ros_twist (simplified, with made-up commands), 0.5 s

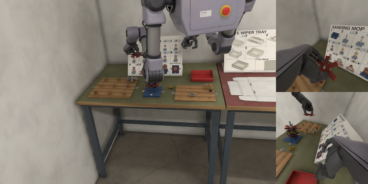R 462 -120 973, -37 18 -91, 53 85 -5, 21, tips 16 21 109, 23 71 109, 5 43 74, -11 40 66, -27 38 59. L 439 268 1007, 18 -37 -91, -85 -53 4, 18, tips 15 -23 124, 22 -67 125, 5 -45 63, -12 -43 55, -28 -40 51. Base. Camera -989 474 1494, 87 -12 -47, -18 -98 -10

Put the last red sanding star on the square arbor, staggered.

right_twist: {linear: {x: 0.000, y: 0.000, z: 0.000}, angular: {x: 0.00, y: 0.00, z: 0.00}}
right_gripper: {position: 0.021}
right_thumb: {thumb_x: 0.000, thumb_y: 0.000, thumb_z: 0.000}
right_index: {index_x: 0.000, index_y: 0.000, index_z: 0.000}
right_middle: {middle_x: 0.000, middle_y: 0.000, middle_z: 0.000}
right_ring: {ring_x: 0.000, ring_y: 0.000, ring_z: 0.000}
right_little: {little_x: 0.000, little_y: 0.000, little_z: 0.000}
left_twist: {linear: {x: -0.007, y: -0.011, z: 0.008}, angular: {x: 0.00, y: -0.01, z: -0.01}}
left_gripper: {position: 0.003}
left_thumb: {thumb_x: 0.000, thumb_y: 0.000, thumb_z: 0.000}
left_index: {index_x: 0.000, index_y: 0.000, index_z: 0.000}
left_middle: {middle_x: 0.000, middle_y: 0.000, middle_z: 0.000}
left_ring: {ring_x: 0.000, ring_y: 0.000, ring_z: 0.000}
left_little: {little_x: 0.000, little_y: 0.000, little_z: 0.000}
cmd_vel: {linear: {x: 0.000, y: 0.000}, angular: {z: 0.000}}
